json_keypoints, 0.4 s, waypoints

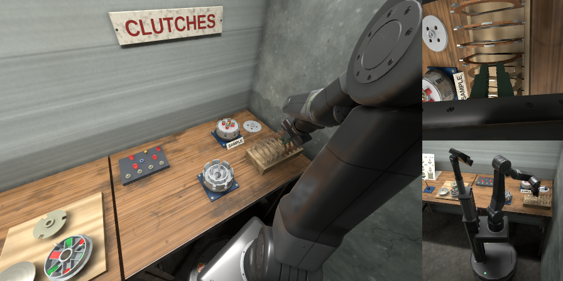R 440 231 993, 25 33 -91, -19 -91 -38, 11. Base. Head 50 45. Camera -117 63 1476, 45 54 -71, 77 -64 0
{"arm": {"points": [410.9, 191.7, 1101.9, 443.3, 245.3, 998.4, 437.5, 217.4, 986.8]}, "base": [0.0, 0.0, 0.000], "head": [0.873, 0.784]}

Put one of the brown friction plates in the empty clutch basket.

{"arm": {"points": [403.5, 191.5, 1240.4, 430.0, 242.2, 1134.5, 425.6, 223.9, 1126.6]}}
